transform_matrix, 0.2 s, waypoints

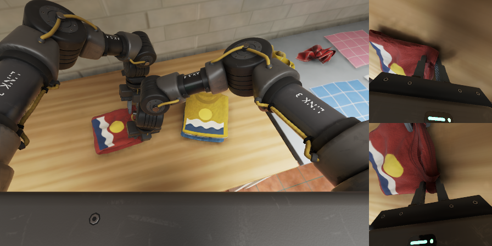R 417 176 20, 14 36 -92, 35 -89 -29, 26. L 536 218 20, -26 24 -93, 35 -88 -33, 24. Base. Head 0 60. Camera 116 -1 643, 50 0 -87, 0 -100 0
right matrix: 0.928 0.347 0.140 0.417 0.279 -0.891 0.357 0.176 0.249 -0.292 -0.924 0.020; gripper: 0.026
left matrix: 0.901 0.345 -0.263 0.536 0.408 -0.880 0.242 0.218 -0.148 -0.325 -0.934 0.020; gripper: 0.024
base: 0.000 0.000 0.000
head: 0.000 1.052

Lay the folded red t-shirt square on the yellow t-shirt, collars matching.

right matrix: 0.938 0.331 0.100 0.416 0.254 -0.855 0.452 0.180 0.236 -0.398 -0.886 0.018; gripper: 0.020
left matrix: 0.897 0.336 -0.287 0.535 0.419 -0.852 0.314 0.221 -0.139 -0.402 -0.905 0.018; gripper: 0.019
head: -0.003 1.051
